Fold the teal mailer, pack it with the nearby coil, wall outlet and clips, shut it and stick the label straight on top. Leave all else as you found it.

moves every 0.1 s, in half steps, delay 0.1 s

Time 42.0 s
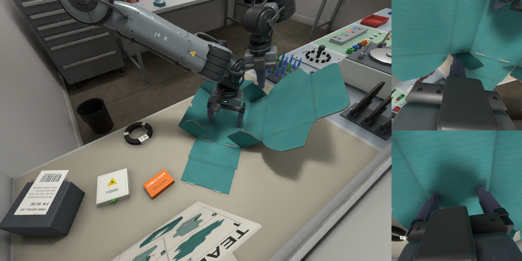C548 R522623368500600500595500469094e448522361 L553601393526596492409527530000e585517466

L448512521494502484500
L457518517496500485500
L468522515496500488500
L484524509
R494514498500500500476 L499524504499500497500
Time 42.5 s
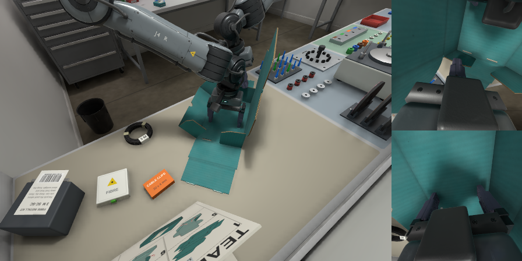C548 R522623368500600500595500469094e448522361 L542604396537592488413539529000e587516453

R484476494 L509520501
R470436487
R449420483
R423434482
R410446476
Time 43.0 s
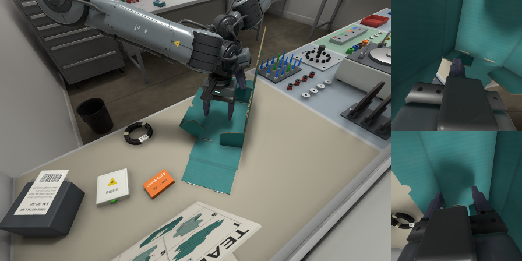C548 R510608365500600500595500469070e433521361 L541605397537592488413539529000e586517452

R412456466499502502500
R431474437
R455490420
R478496442
R493500481
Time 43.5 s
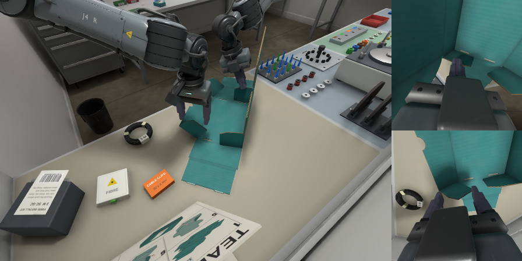C548 R494602350500600500595500468070e419516356 L541605397537592488413539529000e586516452

hold
hold
R511508498
R522512496
R533506493
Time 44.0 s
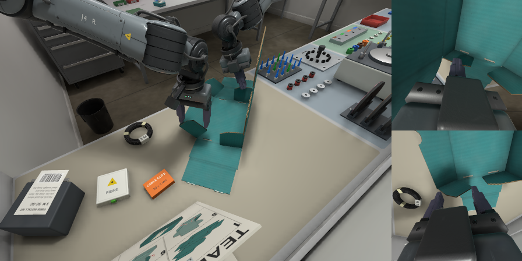C548 R497603350500600500595500468070e422516355 L541605397537592488413539529000e586517452

R541496489
R545494487
R543500486
R542506487
R540510486
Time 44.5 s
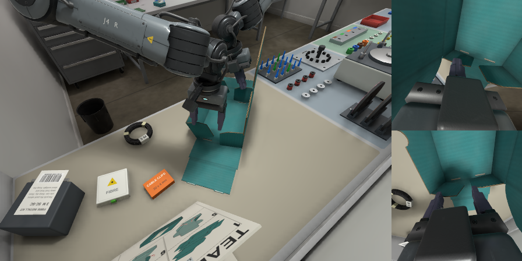C548 R507603346499600500595501468070e433518354 L541605397537592488413539529000e586516452

R538514489
R533518491
R521520494
R507522497 L511510502
R500520500 L507486512500492500500
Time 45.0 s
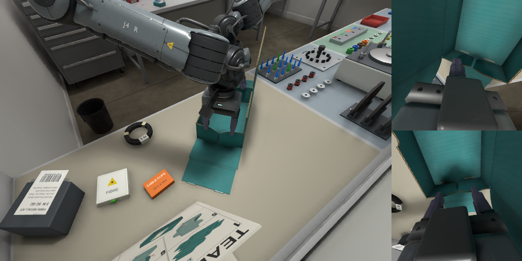C548 R514605344499600500595501469068e440518353 L541605397537592488413539529000e586516452

L505462525498484503500
L497462534496476507500
L494478537496468507500
R498520503502500501500 L493492539497464508500
L495500540496464509500
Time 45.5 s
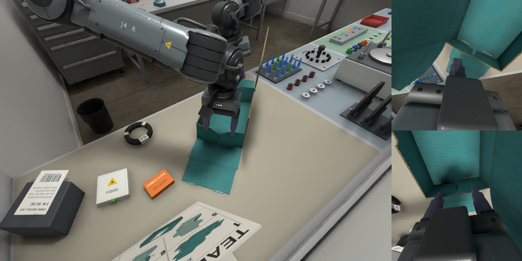C548 R514605344501600499595499469069e439518353 L540598405533594494406534505000e586517465

L494504542494464508500
L492504540494466508500
L492504540496466509500
L494506542496464509500
L496506543494464508500
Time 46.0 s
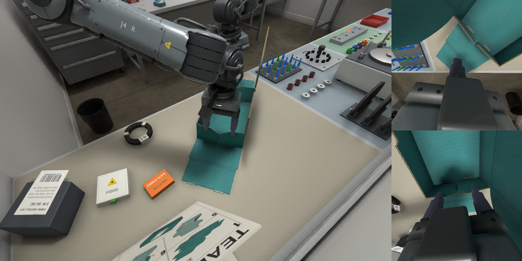C548 R514605344501600500595499469069e439518353 L538600417526597500407525471000e585516476

L497506541494466508500
L501510542497466508500
L505512539496466509500
L509514540494464508500
L513516538494464508500
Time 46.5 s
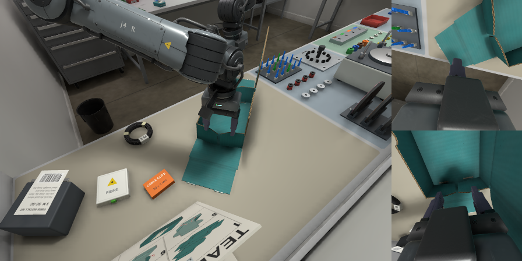C548 R514605344501600500595499469069e439518353 L538602427517599503421515441000e583512489

L517516536496466509500e481484557
L518518534496466509500e477482557
L519518532494464508500
L521520533494464508500
L522522532496466509500
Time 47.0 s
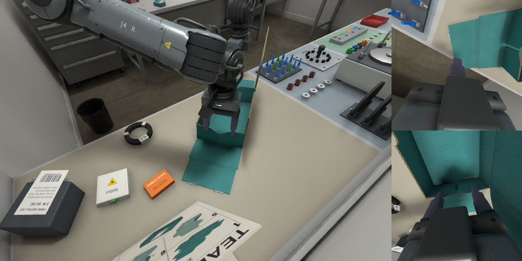C548 R514605344501600500595499469069e439518353 L543607436507600503445506417000e576507504

L521524531496466509500
L517532528496468507500
L516538527496472507500
L511524517498484503500
L504506508
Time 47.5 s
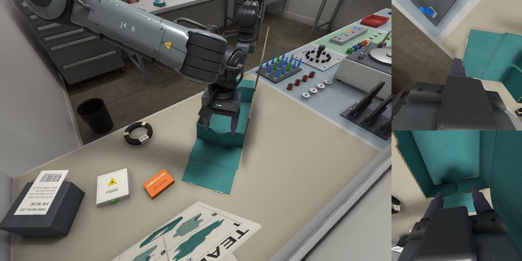C548 R514605344501600499595499469069e439518353 L547615443500600500469500405000e569505511

L502500501500500500500
hold
hold
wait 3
L504498501
hold
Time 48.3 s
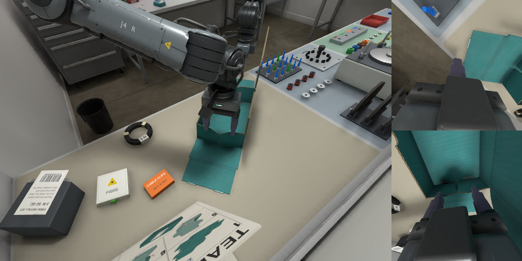C548 R514605344501600499595499469069e439518353 L547615443500600500469500405000e569505511

L503500502
hold
hold
R496518499507500500500 L501520498
R495518497513500499511 L500540493
R495516497510500499500 L499536487
